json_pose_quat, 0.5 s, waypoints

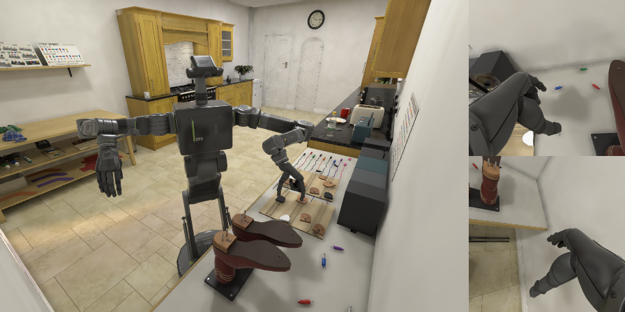R 299 -398 326, 0 0 -100, 100 1 0, 96, tips 15 -12 123, 21 106 124, 4 106 125, -13 107 122, -28 104 102. L 493 239 247, 32 -29 -90, -61 -79 3, 51, tips 15 -1 125, 14 -92 126, 6 -43 74, -10 -40 66, -21 -39 60. Base. Camera 1094 -216 778, -85 30 -44, 34 94 0
{"right": {"position": [0.299, -0.398, 0.326], "rotation": [0.000, 0.704, 0.710, 0.002], "gripper": 0.096, "thumb": [0.015, -0.012, 0.123], "index": [0.021, 0.106, 0.124], "middle": [0.004, 0.106, 0.125], "ring": [-0.013, 0.107, 0.122], "little": [-0.028, 0.104, 0.102]}, "left": {"position": [0.493, 0.239, 0.247], "rotation": [0.086, 0.924, -0.312, 0.204], "gripper": 0.051, "thumb": [0.015, -0.001, 0.125], "index": [0.014, -0.092, 0.126], "middle": [0.006, -0.043, 0.074], "ring": [-0.010, -0.040, 0.066], "little": [-0.021, -0.039, 0.060]}, "base": [0.000, 0.000, 0.000]}

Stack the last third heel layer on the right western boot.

{"right": {"position": [0.298, -0.398, 0.326]}, "left": {"position": [0.421, 0.404, 0.197], "rotation": [0.055, 0.957, -0.215, 0.187], "gripper": 0.052, "thumb": [0.015, -0.002, 0.125]}}
